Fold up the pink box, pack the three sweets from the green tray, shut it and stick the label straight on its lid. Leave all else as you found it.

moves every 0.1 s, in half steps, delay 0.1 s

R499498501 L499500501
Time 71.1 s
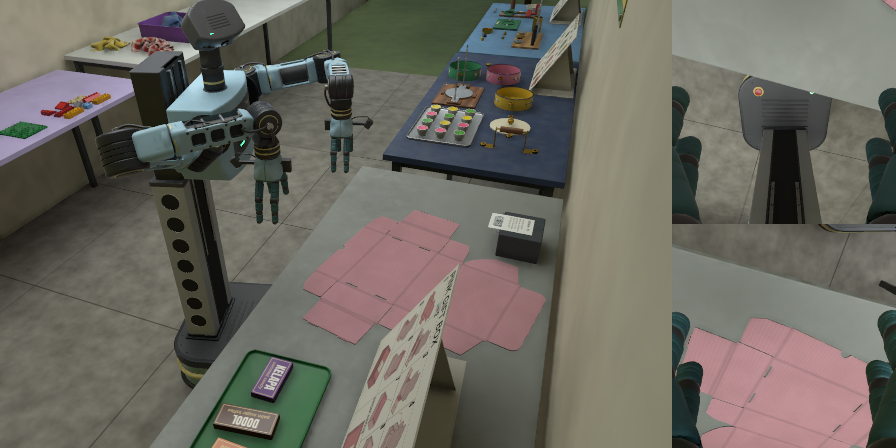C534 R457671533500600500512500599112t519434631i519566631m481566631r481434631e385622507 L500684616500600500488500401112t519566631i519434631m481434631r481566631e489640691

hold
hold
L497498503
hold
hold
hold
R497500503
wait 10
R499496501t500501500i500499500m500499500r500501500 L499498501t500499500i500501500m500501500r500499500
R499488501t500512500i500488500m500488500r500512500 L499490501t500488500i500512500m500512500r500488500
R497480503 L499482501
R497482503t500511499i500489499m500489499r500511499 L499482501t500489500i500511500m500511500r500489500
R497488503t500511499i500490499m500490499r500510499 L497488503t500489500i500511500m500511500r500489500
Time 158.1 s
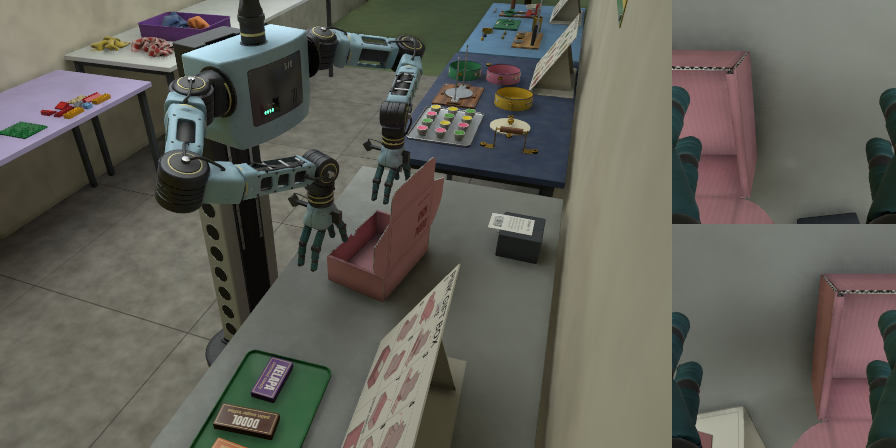C534 R487692511500600499555501584112t519434631i519566631m481566631r481434631e424620468 L534692582500600500555500583112t519567631i519434631m481434631r481566631e548621652

B526458499
B526458499
B522465499
B514478500
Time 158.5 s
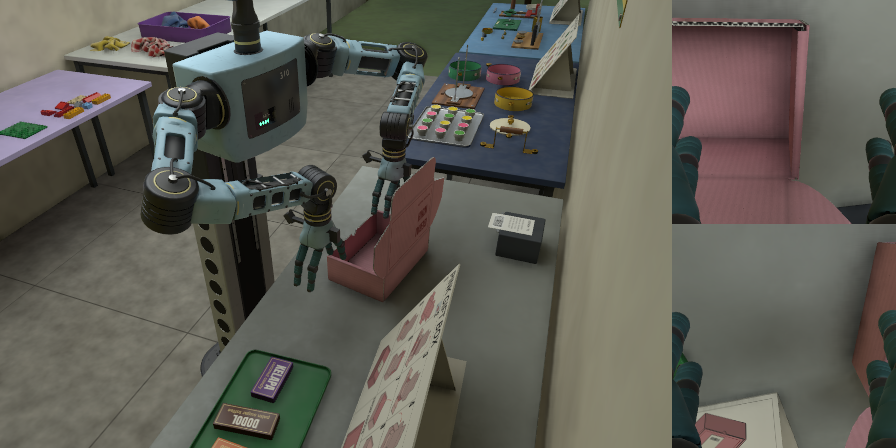C534 R485693489500600500555500583112t519434631i519566631m481566631r481434631e423620449 L533692560500600501555499583112t519567631i519434631m481434631r481566631e547621633

hold
hold
hold
hold
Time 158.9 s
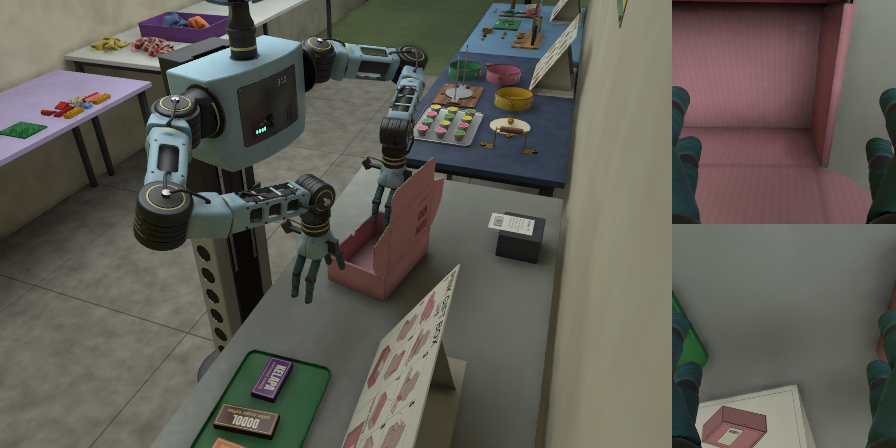C534 R485692487500600499555501584112t519434631i519566631m481566631r481434631e423620446 L533692558500600500555500583112t519567631i519434631m481434631r481566631e547621631

hold
R498502493
hold
hold
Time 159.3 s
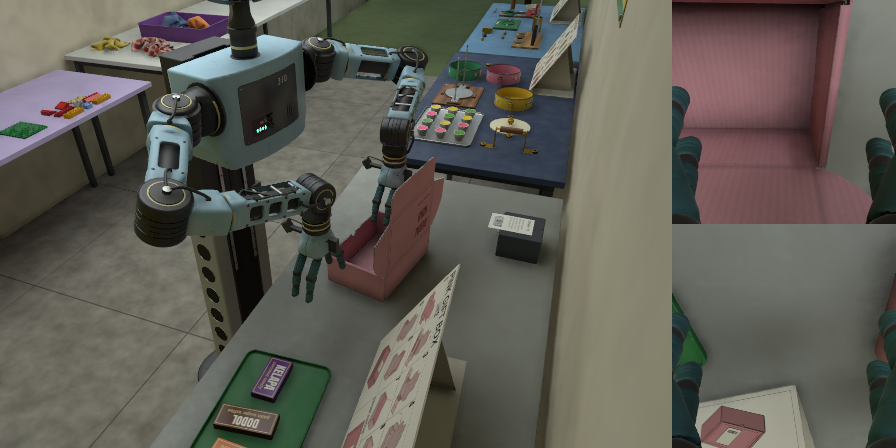C534 R485692486500600500555500583112t519434631i519566631m481566631r481434631e423620446 L533692557500600500555500583112t519567631i519434631m481434631r481566631e547621630

hold
hold
hold
R485504460500498500500t500504500i500495500m500495500r500505500 L509496535t500495500i500505500m500505500r500495500
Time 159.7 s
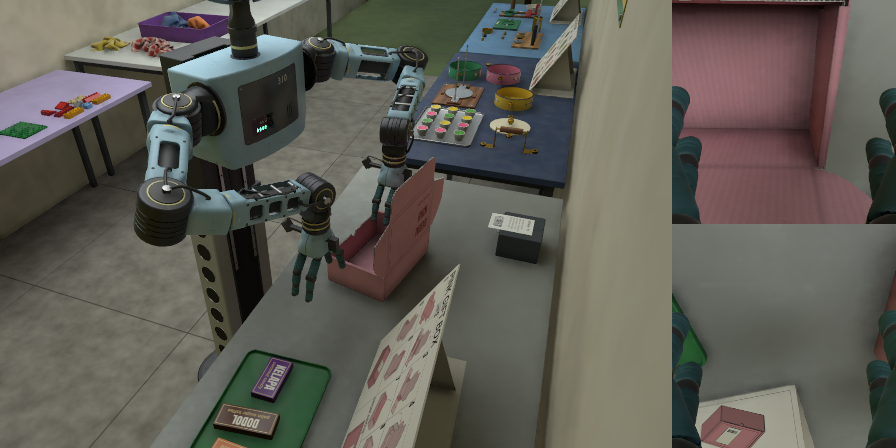C534 R485692487500600500555500583112t519434631i519566631m481566631r481434631e423620446 L533692557500600500555500583112t519567631i519434631m481434631r481566631e547621631

R470508419500494500500t500512500i500488500m500488500r500512500 L519494571t500487500i500512500m500512500r500488500
R458510385500492500500t500512500m500488500r500512500 L528492600t500488500i500512500m500512500r500488500
R455512374500492500500t500511500i500490500m500489500r500511500 L532492612t500488500i500511500m500511500r500489500
R455512368499492499500t500510500i500490500m500489500r500511500 L532492614t500488500i500511500m500511500r500489500
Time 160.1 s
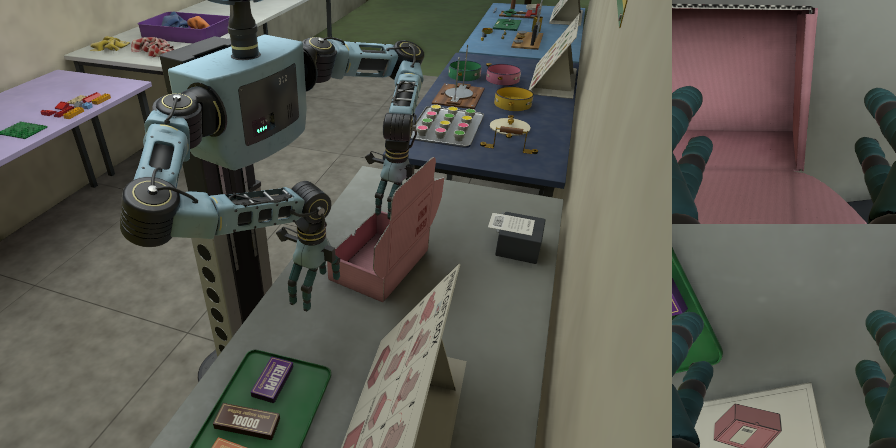C534 R481693475500600500552500585093t519446631i519555632m481555632r481445631e411618445 L536691567500600500555500583092t519554631i519445632m481445631r481555631e542618644

R455514368499492499500t500505500i500491500m500496500r500504500 L531492609t500488500i500511500m500511500r500489500
R454514365499490499500t500504500i500497500m500496500r500504500 L523494579t500488500i500511500m500511500r500489500
R453512367499490501500i500497500m500497500r500503500 Lt500488500i500511500m500511500r500489500
R453512367499490501500t500503500i500497500m500495500r500505500 L505498518t500488500i500511500m500511500r500489500
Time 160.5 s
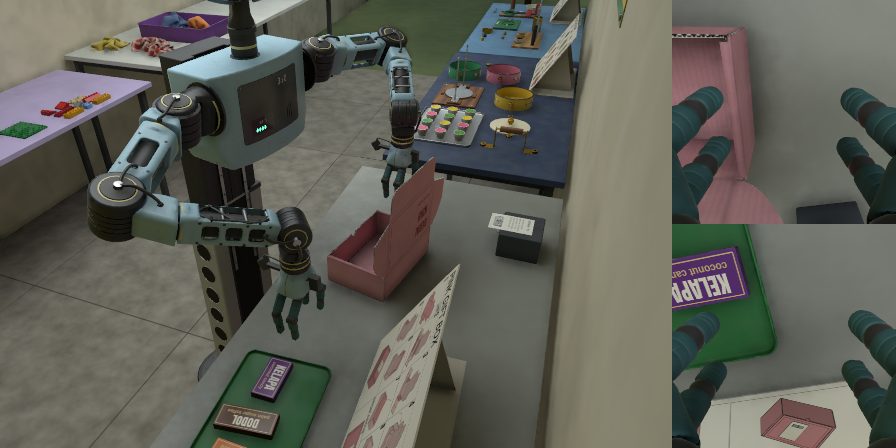C534 R474695454500600501548499588078t519454631i519547632m481548632r481452631e400616447 L541690583500600499555501583065t519539631i519458632m481458631r481542631e533613657

R453514367499492501500t500501500i500498500m500498500r500502500 Lt500488500i500511500m500511500r500489500
R455516368497492500500t500504500i500495500m500495500r500506500 Lt500488500i500512500m500512500r500488500
R455518368499492499500t500499500i500500499m500501500r500499500e494494500 L499500501t500495500i500513500m500512500r500488500
R455524371499492499500 Lt500496500i500506500m500506500r500494500
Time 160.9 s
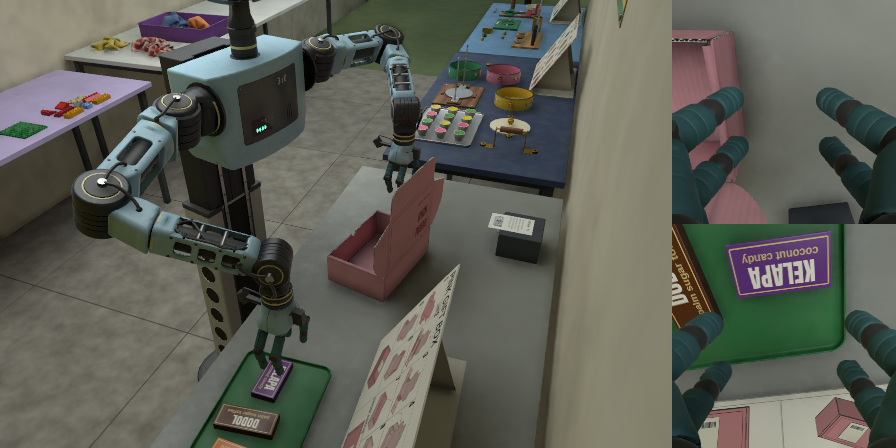C534 R467698433500600501544499590071t519457631i519544632m481544632r481457631e397615447 L541690584500600500555500583036t519524631i519471632m481471632r481529632e533613657

R455530371497492500500 Li500506500m500506500r500494500
R456538372497494500500i500501500 Lt500495499i500505498m500505498r500495498
R458546376497494500500 Lt500499499i500502499m500502499r500498499
R458550376497494500500 Lt500501500i500501500m500501500r500499500
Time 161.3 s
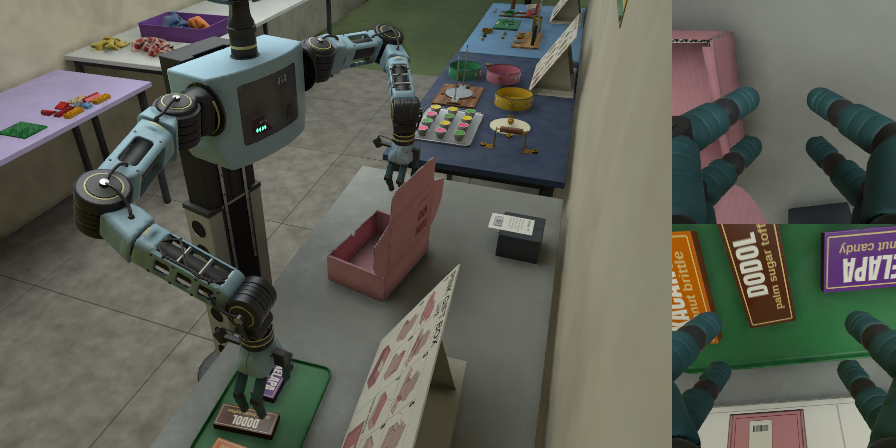C534 R460703412500600501540499592075t519454631i519545631m481546632r481455631e400617447 L541690584500600500555500583025t519520631i519479631m481479631r481522631e533613657

R460548386497494500500 Lt500501501
R470534417
hold
R493506483
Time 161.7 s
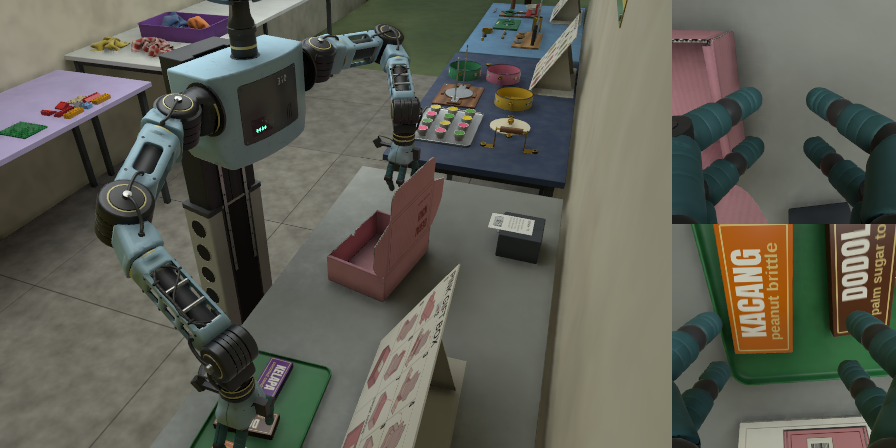C534 R454710395500600502537499593075t519454631i519546631m481546632r481454631e408622446 L541690584500600500555500583026t519521631i519479631m481479631r481522631e533613657

hold
hold
hold
R501524501t500505500i500495500m500496500r500504500
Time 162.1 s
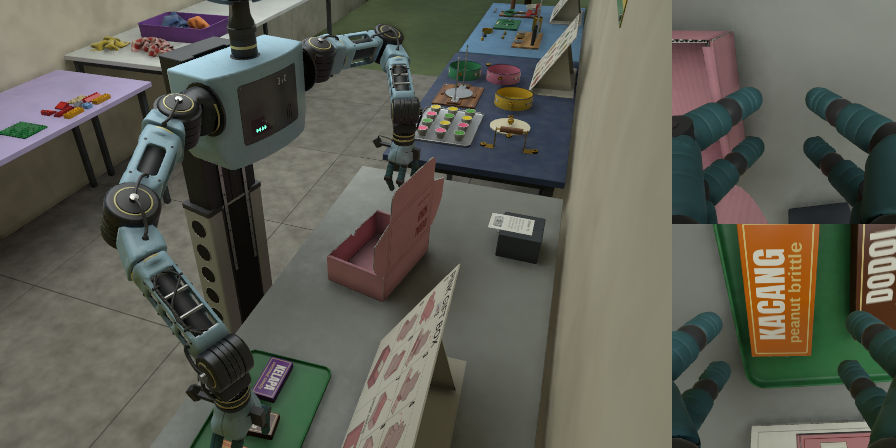C534 R453710394500600500537500593075t519454631i519546631m481546632r481454631e408622446 L541690584500600500555500583026t519521632i519479631m481479631r481522631e533613657

R501544501497500500500
R500556503t500505500i500495500r500504500
R500550503i500497500m500496500r500504500
R503534511t500502500i500496500r500504500
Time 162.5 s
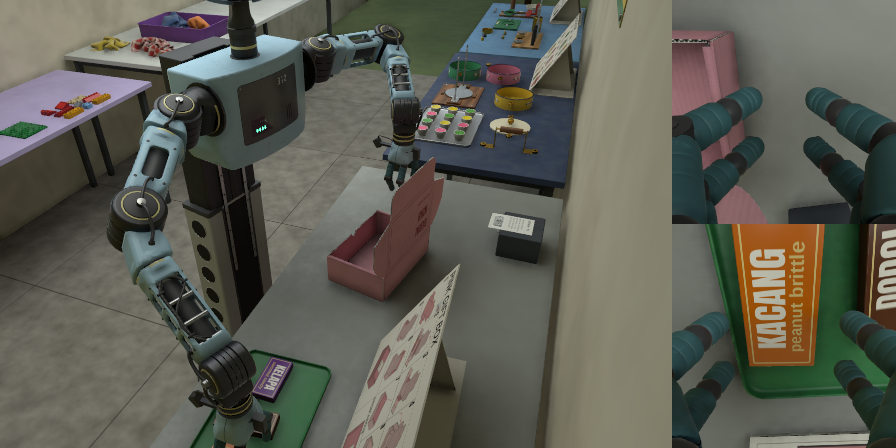C534 R454717394500600500537500593065t519460631i519541631m481542632r481458631e412626447 L541690584500600500555500583026t519521632i519479631m481479631r481522631e533613657

R504520520t500506499i500490499m500491499r500510499
R507512522t500502500i500497500m500498500r500502500
R505512518t500499500i500502500m500501500r500499500
R503510511
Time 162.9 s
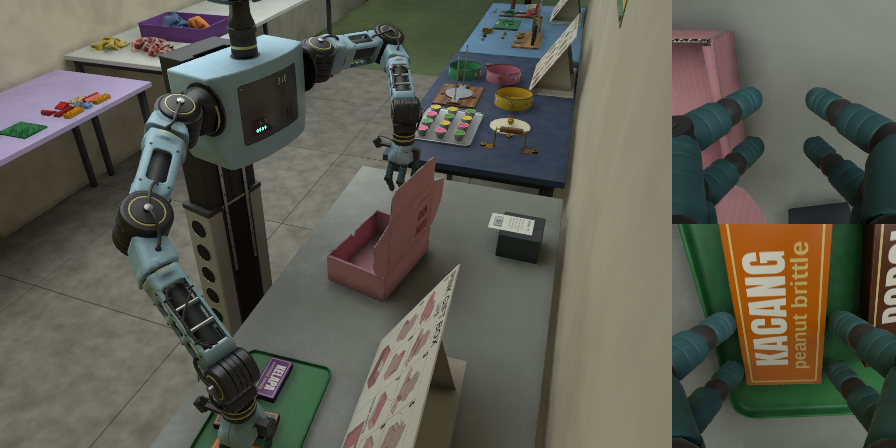C534 R454721396500600499537501593056t519463631i519535631m481537631r481464631e412627447 L541690584500600500555500583026t519521632i519479631m481479631r481522631e533613657

hold
hold
Ri500502500r500499500
hold
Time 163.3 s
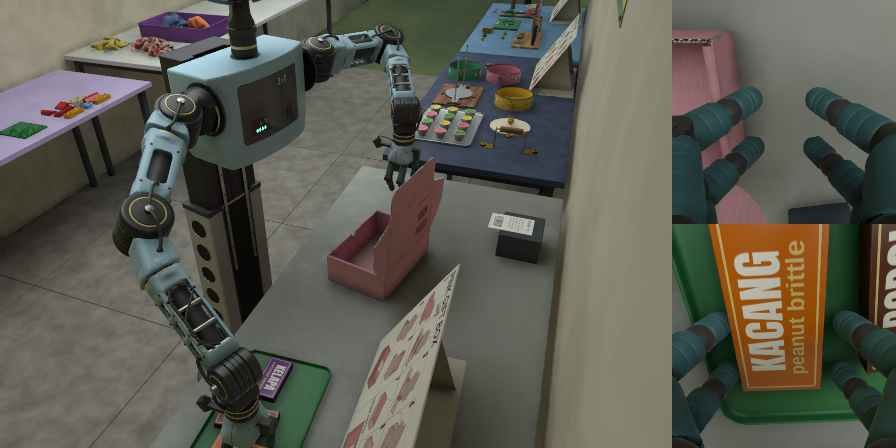C534 R455722397500600499537501593061t519461631i519538631m481539631r481461631e412627447 L541690584500600500555500583026t519521632i519479631m481479631r481522631e533613657

hold
Ri500502500
hold
R500498503
R500496503
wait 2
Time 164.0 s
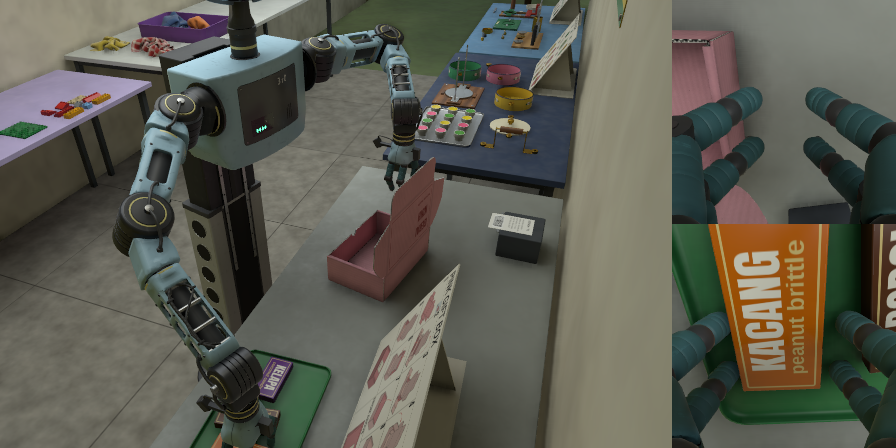C534 R455722397500600499537501593063t519461631i519540631m481539631r481461631e412627447 L541690584500600500555500583026t519521632i519479631m481479631r481522631e533613657

Ri500500501
Ri500499500
hold
Rt500505500i500495500m500495500r500505500
Ri500495500
R499500501t500505500i500495500r500505500
Rt500505500i500495500m500495500r500505500
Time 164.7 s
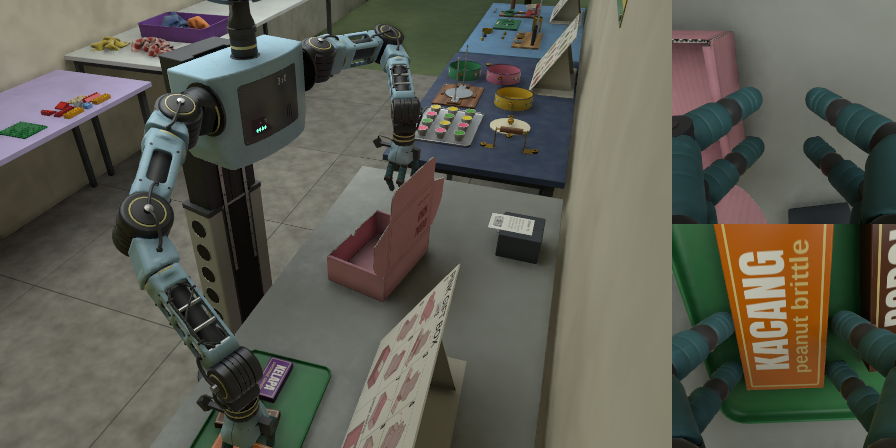C534 R455722397500600499537501593055t519464631i519535631m481536631r481465631e412627447 L541690584500600500555500583026t519521632i519479631m481479631r481522631e533613657

Rt500499500i500495500m500500499r500505500
Rt500499500i500500499r500501500
Rt500506499i500491499m500490499r500508499
Rt500513498i500482496m500481497r500518496
Rt500517496i500475494m500475494r500525493
hold
Rm500476494
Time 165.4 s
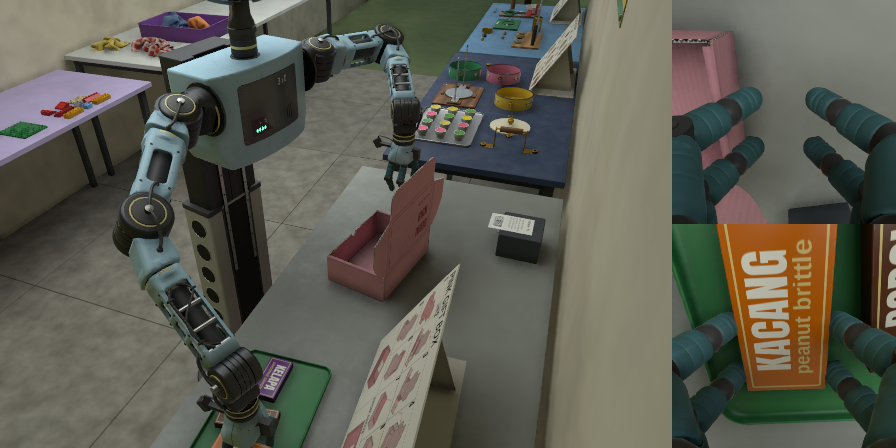C534 R455722397500600499537501593049t519467630i519532631m481534631r481468631e412627447 L541690584500600500555500583026t519521632i519479631m481479631r481522631e533613657

Rt500515497
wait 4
R500488503
R499472504e493478493
R499456501e484468494
R499446501e478468494
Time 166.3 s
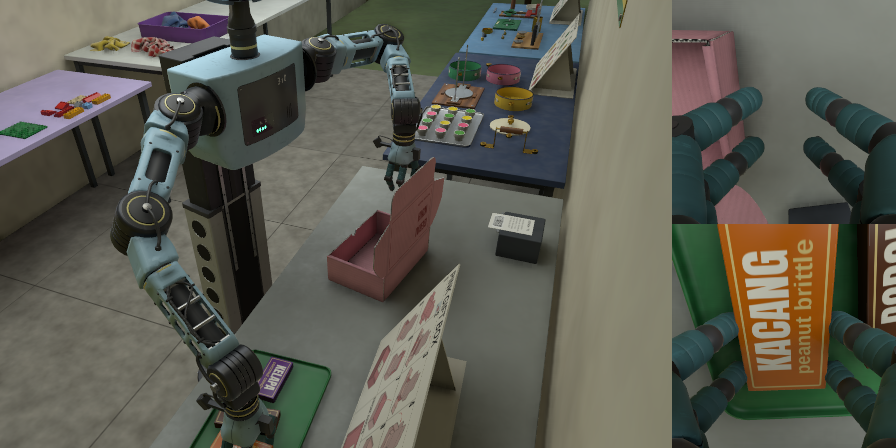C534 R455719397500600499537501593049t519467630i519533631m481534631r481469631e411625447 L541690584500600500555500583026t519521632i519479631m481479631r481522631e533613657

R497452503
hold
R499484501
hold
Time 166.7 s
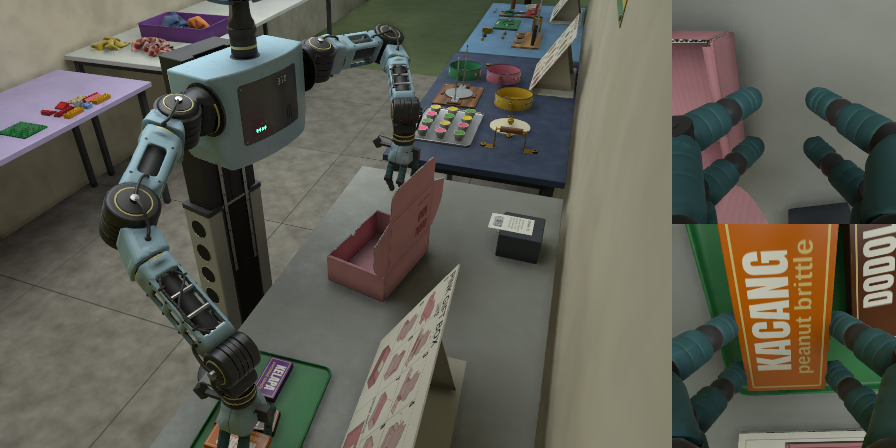C534 R455713397500600499537501593049t519467630i519533631m481534631r481469631e408622446 L541690584500600500555500583026t519521632i519479631m481479631r481522631e533613657

hold
hold
R512482543
R524466584500504500500
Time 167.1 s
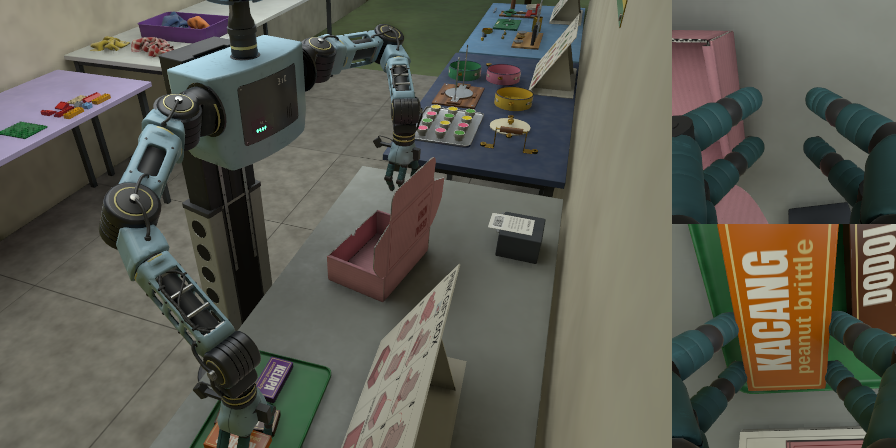C534 R455713398500600499537501593049t519467630i519533631m481534631r481469631e407621446 L541690584500600500555500583026t519521632i519479631m481479631r481522631e533613657

R536452618501506499500
R540446632501506499500
R543444635501506499500
R544446636503506500500
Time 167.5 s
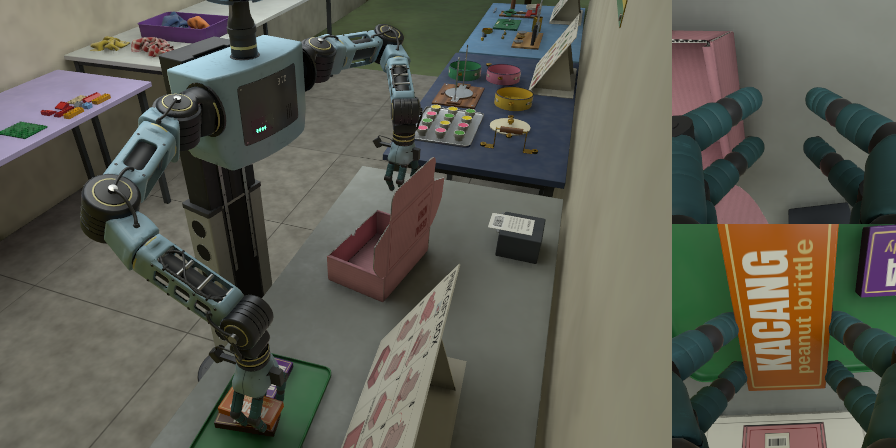C534 R461705417500600499540501592049t519467630i519533631m481534631r481469631e399617447 L541690584500600500555500583026t519521632i519479631m481479631r481522631e533613657

R543450638501508501500
R542456639e505486497
R543464641503508500500e518490495
R545474642503506500500e528496493
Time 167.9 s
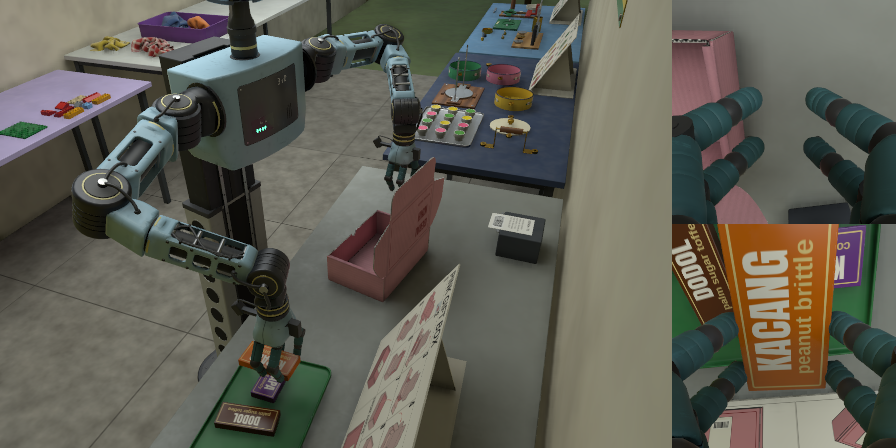C534 R469698438500600498544501590049t519467630i519533631m481534631r481469631e398615447 L541690584500600500555500583026t519521632i519479631m481479631r481522631e533613657

R545482645503508500500
R545488645
R545492645503506500500
R545492645503506500500
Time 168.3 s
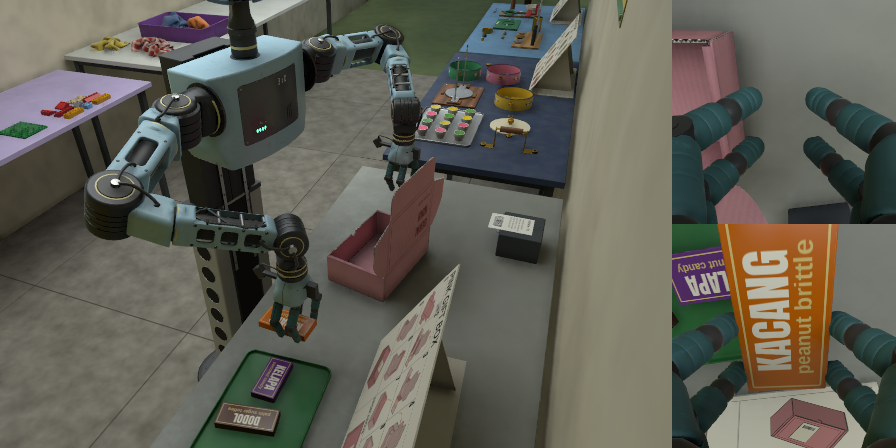C534 R476696460500600499547501588049t519467630i519533631m481534631r481469631e405616446 L541690584500600500555500583026t519521632i519479631m481479631r481522631e533613657

R543494644501508499500
R542494645501508499500
R543494644501508499500
R547492642e617524522
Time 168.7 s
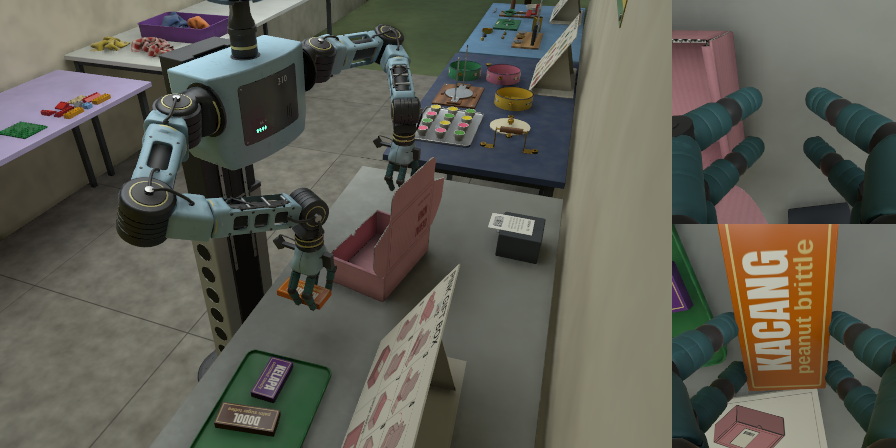C534 R484695482500600499551501586049t519467630i519533631m481534631r481469631e420620446 L541690584500600500555500583026t519521632i519479631m481479631r481522631e533613657

R557494637503506500500e626524533
R568496631e630524544
R580498623e633522558
R590500616501502499500
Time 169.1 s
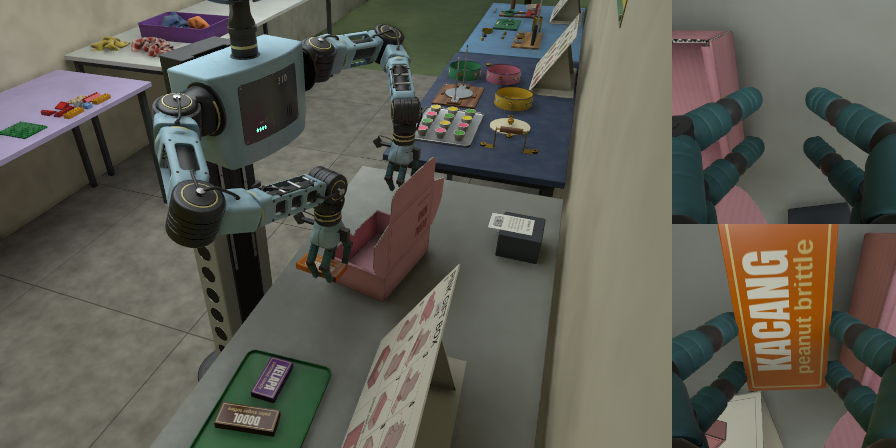C534 R494695503500600499553501585049t519467630i519533631m481534631r481469631e440624452 L541690584500600500555500583026t519521632i519479631m481479631r481522631e533613657

R597500611501502499500
R599500608
R601500606501502499500
R601502606
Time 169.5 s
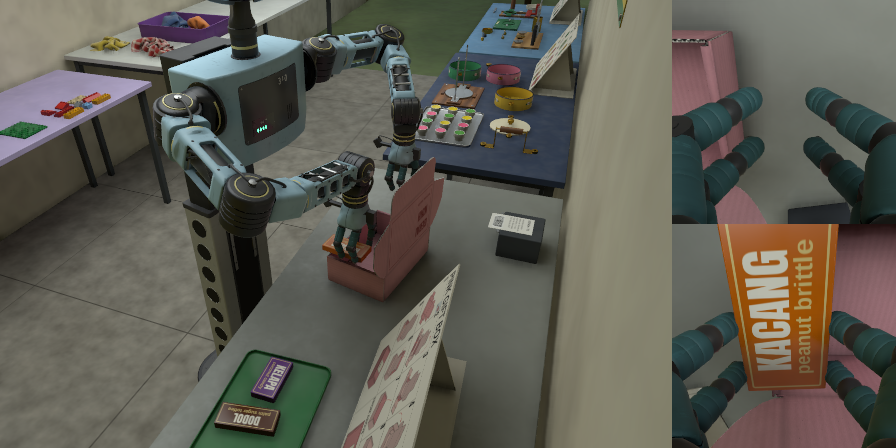C534 R510695520499600499554501584049t519467630i519533631m481534631r481469631e459627465 L541690584500600500555500583026t519521632i519479631m481479631r481522631e533613657

R601502606500502497500
R602504605500502497500
R598512601
R589526593
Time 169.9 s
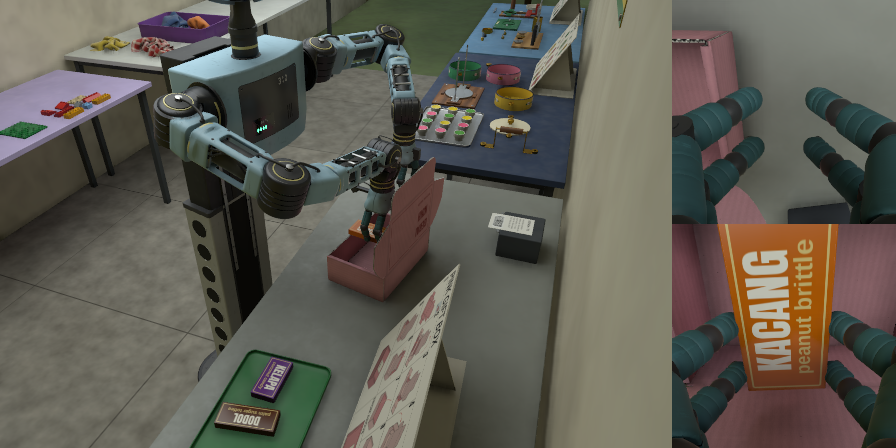C534 R527696537498600499555502583049t519467630i519533631m481534631r481469631e473629485 L541690584500600500555500583026t519521632i519479631m481479631r481522631e533613657

R563556567501502496500
R538586539e513530584
R516608515
R506614500
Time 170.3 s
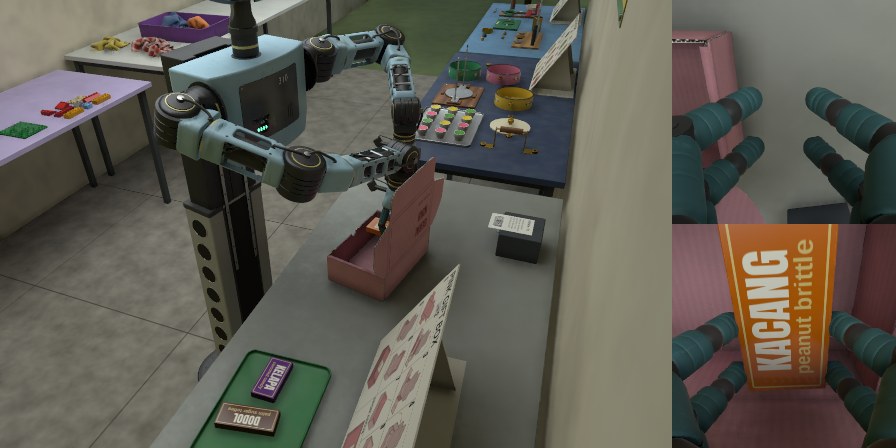C534 R535707546499600499556501583049t519467630i519533631m481534631r481469631e477634500 L541690584500600500555500583026t519521632i519479631m481479631r481522631e533613657

R500596494
R498568493
R498536496
hold
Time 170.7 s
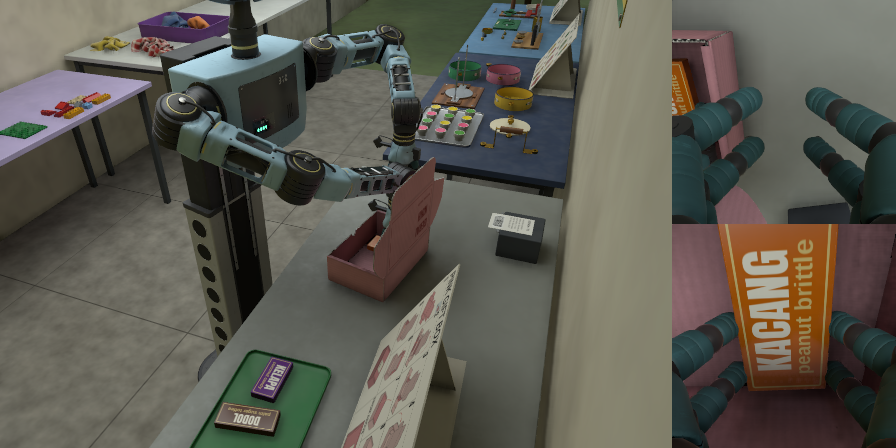C534 R536720546500600499556501583049t519467630i519533631m481534631r481469631e475639506 L541690584500600500555500583026t519521632i519479631m481479631r481522631e533613657

hold
hold
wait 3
R494498497
hold
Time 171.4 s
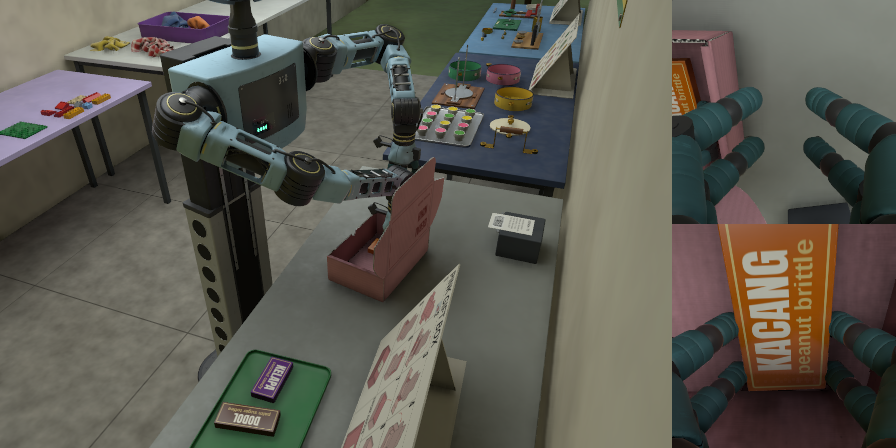C534 R536721546500600499556500583049t519467630i519533631m481534631r481469631e475639506 L541690584500600500555500583026t519521632i519479631m481479631r481522631e533613657

R496498496
hold
hold
hold
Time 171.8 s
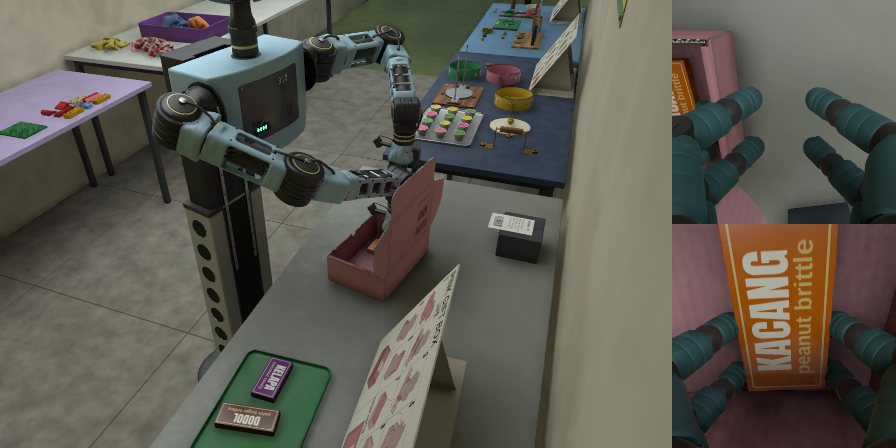C534 R535721545500600499556500583049t519467630i519533631m481534631r481469631e475639505 L541690584500600500555500583026t519521632i519479631m481479631r481522631e533613657

R494504497
R493508496
R491508495
hold
hold
